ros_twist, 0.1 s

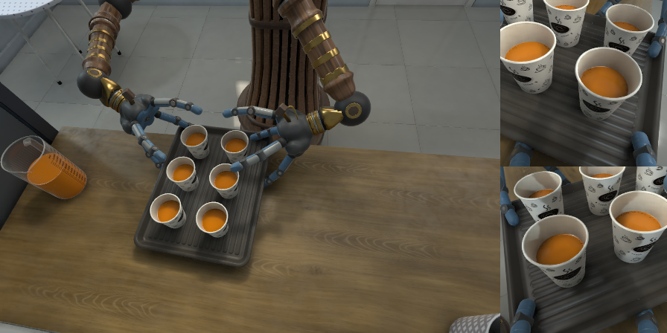R 793 -245 103, 34 85 -39, 48 -52 -71, 195, tips 0 -110 179, 109 0 179, 1 110 179, -110 1 179. L 803 -48 102, 24 -89 -40, -53 -46 71, 195, tips 0 110 179, 110 0 179, 1 -109 179, -109 -1 179. Camera 1185 64 717, -47 -14 -87, -14 99 -8

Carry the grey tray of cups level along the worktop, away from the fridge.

right_twist: {linear: {x: 0.002, y: 0.019, z: 0.035}, angular: {x: 0.00, y: 0.00, z: 0.00}}
right_gripper: {position: 0.185}
right_thumb: {thumb_x: 0.000, thumb_y: 0.000, thumb_z: 0.000}
right_index: {index_x: 0.000, index_y: 0.000, index_z: 0.000}
right_middle: {middle_x: 0.000, middle_y: 0.000, middle_z: 0.000}
right_ring: {ring_x: 0.000, ring_y: 0.000, ring_z: 0.000}
left_twist: {linear: {x: 0.000, y: 0.027, z: 0.034}, angular: {x: 0.00, y: 0.00, z: 0.00}}
left_gripper: {position: 0.184}
left_thumb: {thumb_x: 0.000, thumb_y: 0.000, thumb_z: 0.000}
left_index: {index_x: 0.000, index_y: 0.000, index_z: 0.000}
left_middle: {middle_x: 0.000, middle_y: 0.000, middle_z: 0.000}
left_ring: {ring_x: 0.000, ring_y: 0.000, ring_z: 0.000}
